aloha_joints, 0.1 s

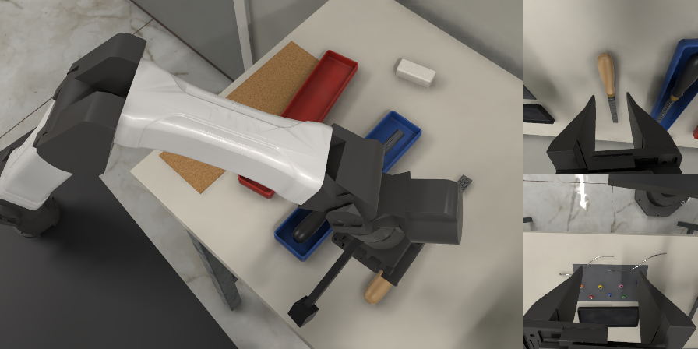R joints -23 6 98 77 89 -25, 286 -416 179, -1 2 -100, -2 100 2, 75. L joints 52 39 74 50 104 59, 365 -77 78, 37 -6 -93, -14 98 -12, 43. Camera 135 -204 824, 24 39 -89, 76 -64 -7
[0.902, 0.688, 1.290, 0.875, 1.821, 1.029, 0.57, -0.409, 0.098, 1.711, 1.350, 1.561, -0.430, 1.00]

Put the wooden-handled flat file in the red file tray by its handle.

[0.923, 0.736, 1.249, 0.874, 1.834, 1.051, 0.57, -0.409, 0.098, 1.711, 1.350, 1.561, -0.430, 1.00]
